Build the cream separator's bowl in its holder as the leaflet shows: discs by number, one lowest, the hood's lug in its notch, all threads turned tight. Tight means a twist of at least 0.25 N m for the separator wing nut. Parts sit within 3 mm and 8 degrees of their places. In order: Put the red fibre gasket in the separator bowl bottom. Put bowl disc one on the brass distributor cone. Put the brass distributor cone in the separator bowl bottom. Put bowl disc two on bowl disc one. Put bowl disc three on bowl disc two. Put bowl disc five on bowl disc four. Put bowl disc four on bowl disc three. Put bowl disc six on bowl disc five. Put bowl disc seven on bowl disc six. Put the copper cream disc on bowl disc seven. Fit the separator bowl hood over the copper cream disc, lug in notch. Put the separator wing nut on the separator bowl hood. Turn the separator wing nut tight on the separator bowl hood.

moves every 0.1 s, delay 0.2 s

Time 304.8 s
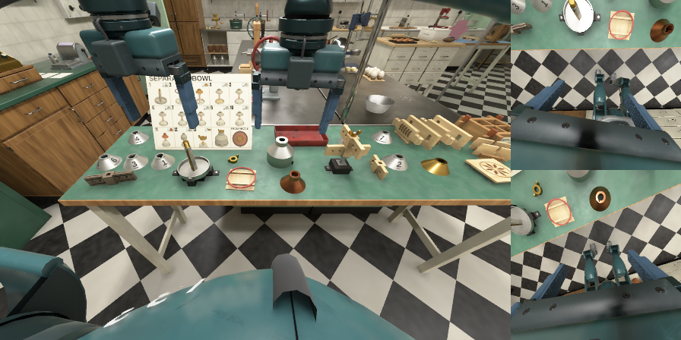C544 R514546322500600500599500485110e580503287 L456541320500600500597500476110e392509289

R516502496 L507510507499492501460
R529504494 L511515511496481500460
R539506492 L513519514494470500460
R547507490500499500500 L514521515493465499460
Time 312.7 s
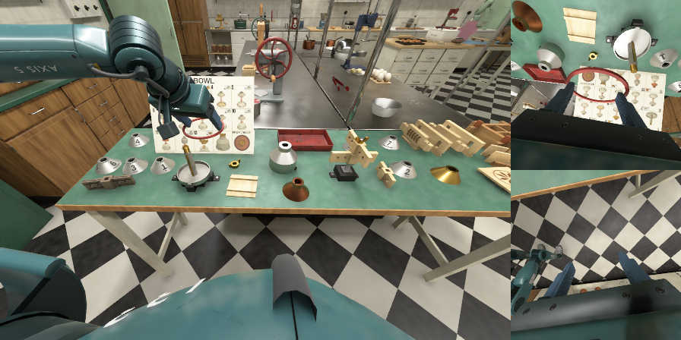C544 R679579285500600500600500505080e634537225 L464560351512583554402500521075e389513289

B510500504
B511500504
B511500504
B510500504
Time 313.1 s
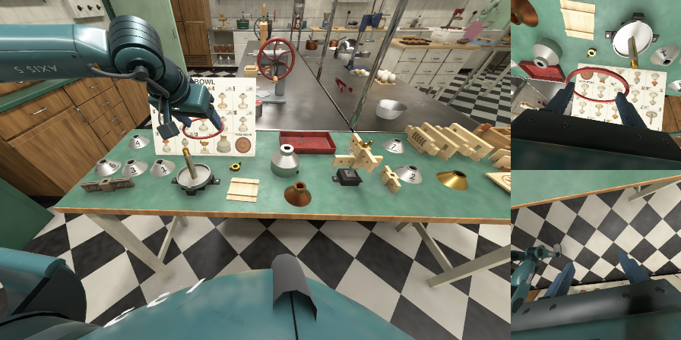C544 R679579285500600500600500505080e634537225 L464560351512583554402500521075e389513289

B510500504
B510500503
B509500503
B508500503
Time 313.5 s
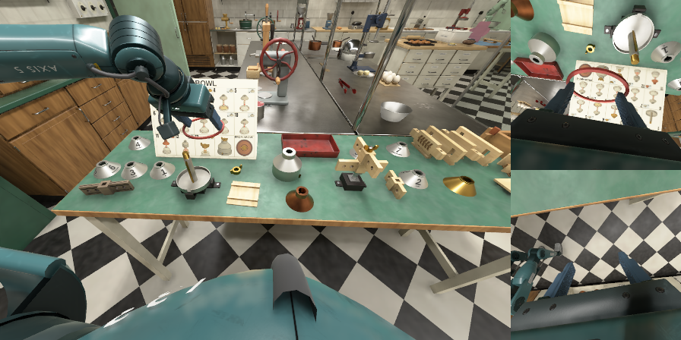C544 R679579285500600500600500505080e634537226 L464560351512583554402500521075e389513289

B508500503
B508500503
B507500503
B505500502
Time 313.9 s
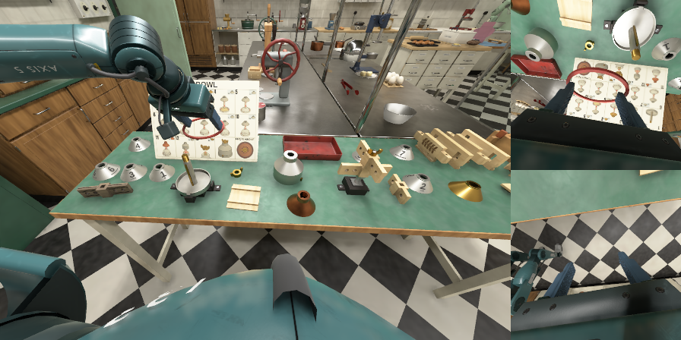C544 R679579285500600500600500505080e634537226 L464560351512583554402500521075e389513289

B504500501
B504500501
B503500501
B502500501
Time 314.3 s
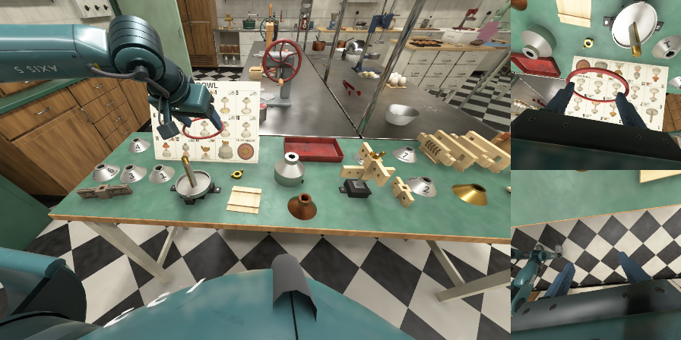C544 R679579285500600500600500505080e634537226 L464560351512583554402500521075e389513289

hold
B506500502
B518500507
B533500513
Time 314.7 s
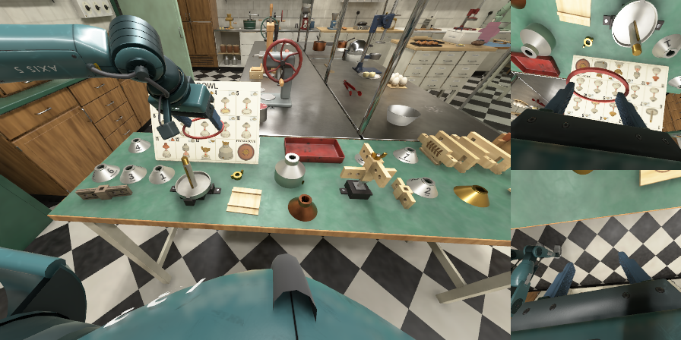C544 R679579285500600500600500505080e634537226 L464560351512583554402500521075e389513289

L500502504500500500500 B546500517
B553500519
B554501519
B549501518
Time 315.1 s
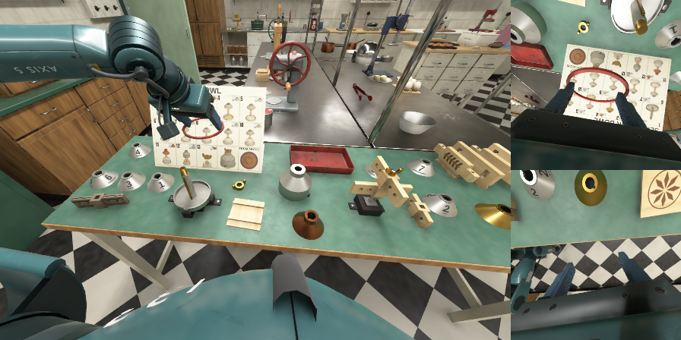C544 R679579285500600500600500505080e633537222 L464560351512583555402500521075e389513287

B539500514
B524500509
B509500504
hold
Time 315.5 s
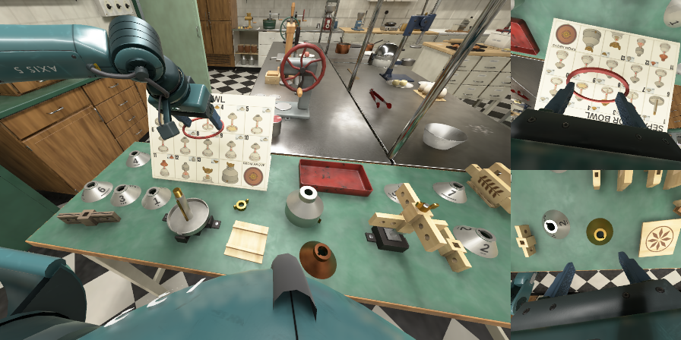C544 R679579285500600500600500505080e634536224 L464560351512583554402500521075e389513287

hold
hold
hold
hold
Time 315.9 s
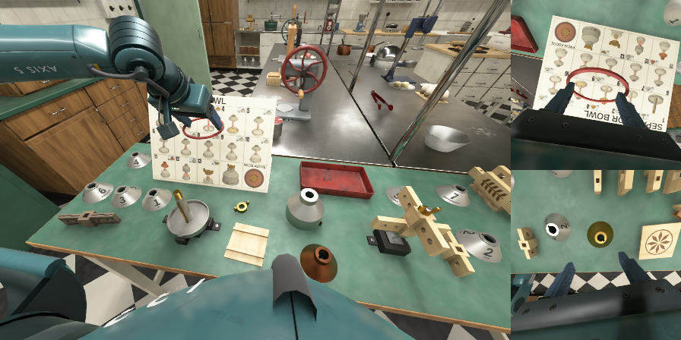C544 R679579285500600500600500505080e634537227 L464560351512583555402500521075e389513290

hold
R500506500 L500502494500515500500
R501513501 L498505487501530500500
R501521501 L493509479501535500500
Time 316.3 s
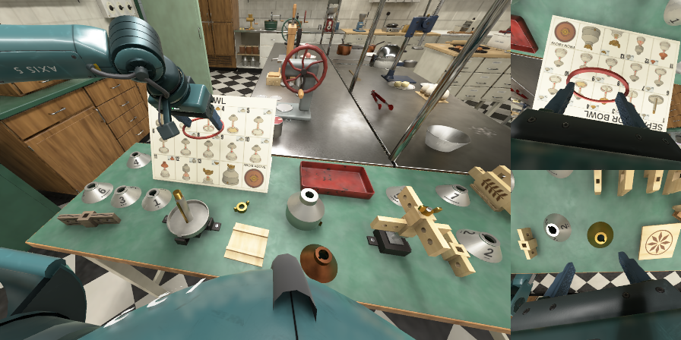C544 R679579285500600500600500505080e634537226 L464560351514583554403500525075e389513289

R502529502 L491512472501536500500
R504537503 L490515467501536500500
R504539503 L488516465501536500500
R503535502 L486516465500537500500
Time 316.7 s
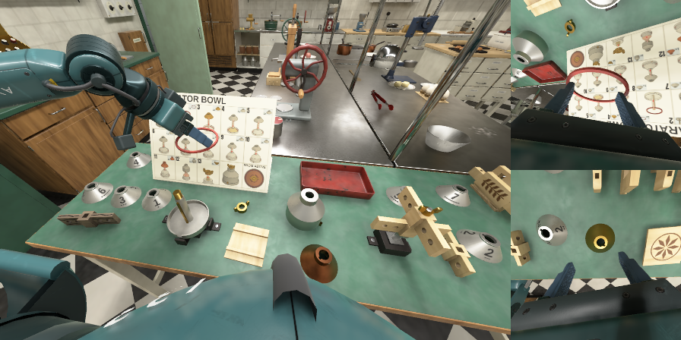C544 R680590286500600500600500505080e634538226 L461565340539583540429500570075e378524279

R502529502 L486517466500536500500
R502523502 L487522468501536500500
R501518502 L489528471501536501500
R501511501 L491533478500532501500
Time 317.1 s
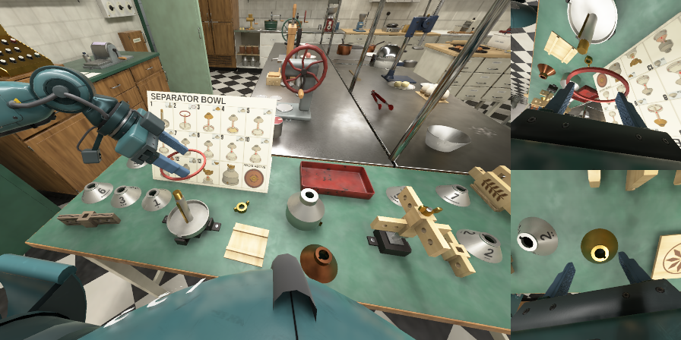C544 R681605287500600500600500505080e634540229 L456573325555583514476500597075e371534268

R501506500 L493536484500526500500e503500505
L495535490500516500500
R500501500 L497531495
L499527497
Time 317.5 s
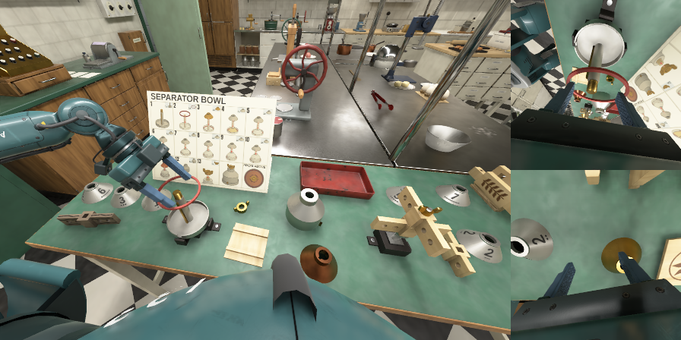C544 R681609288500600500600500505080e634541231 L452587315555583489520500598075e370537267

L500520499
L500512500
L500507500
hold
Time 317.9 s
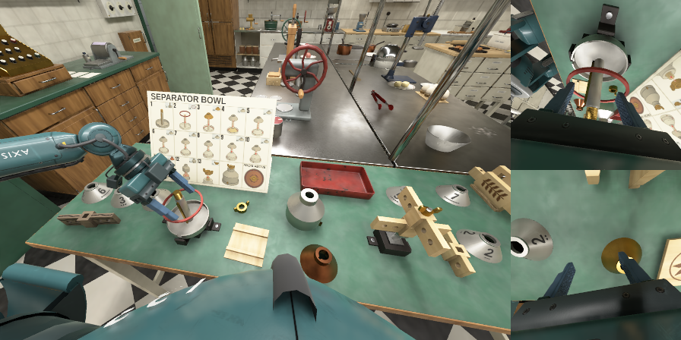C544 R681610288500600500600500505080e634542231 L452598314555583488522500598075e370538268

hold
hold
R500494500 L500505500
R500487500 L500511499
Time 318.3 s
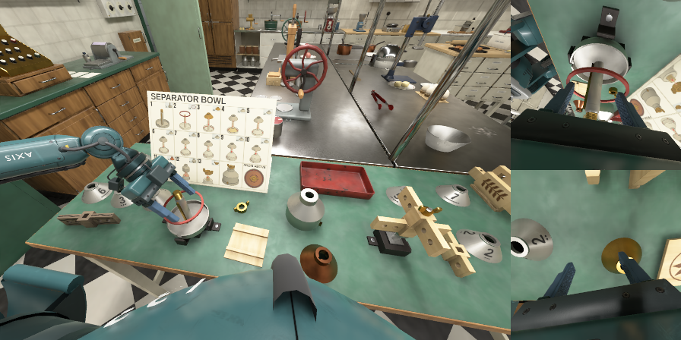C544 R681610288500600500600500505080e634542231 L452599314555583488522500598075e370538268

R500478500 L499518498
R500470500 L499521498
R500464500 L500520499
R500462501 L500517500
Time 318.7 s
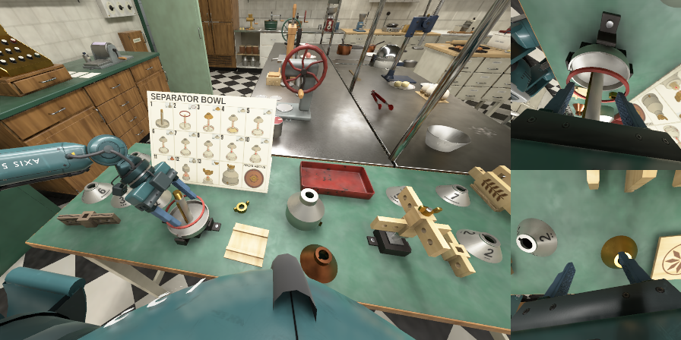C544 R681602288500600500600500505080e634541230 L452605314555583488522500598075e371539268

R500465501 L500513500
R500470501 L500510500
R500477500 L500508500
R500483500 L500505501
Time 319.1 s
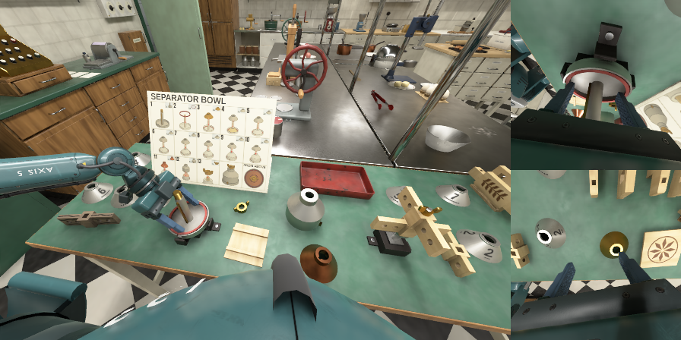C544 R681586288500600500600500505080e634538229 L452612313555583488522500598075e371540270

R500488500 L500503500
R500494500
R500498501e499496500
hold
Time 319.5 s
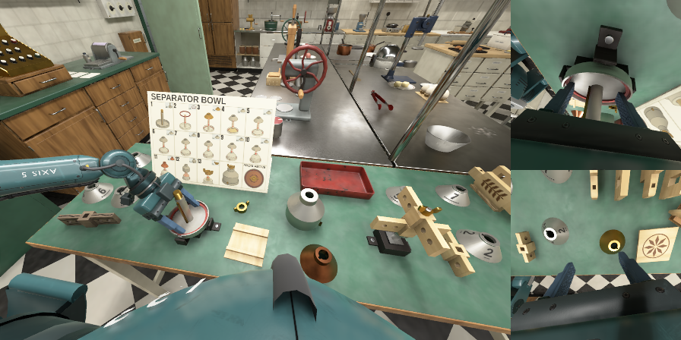C544 R681579288500600500600500505080e633536231 L452613314555583488522500598075e372540271

hold
hold
L500503500500499500490
L500502500
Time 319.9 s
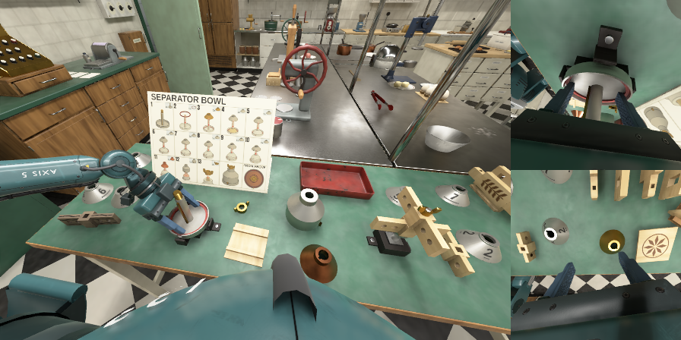C544 R681579288500600500600500505080e633536231 L452613314555583488522500598075e372540271

L499501500
L500500500
L500494500
L500486500
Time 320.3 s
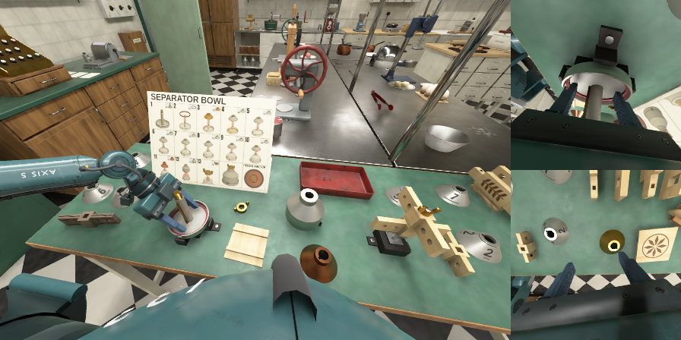C544 R681579288500600500600500505080e633535231 L452613314555583488521500598065e371541271

L500475500
L500466499501501501500
L499460499501501504500
L498458500501500508500
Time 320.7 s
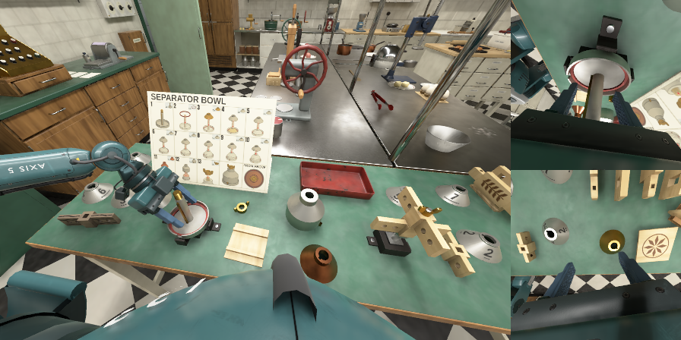C544 R681579288500600500600500505080e633535231 L452605314555583488521500598065e371540269

R500500500 L496463500503500516500
L495469500505501524500e511477521
L493476501507501530500
L492482502507500532500
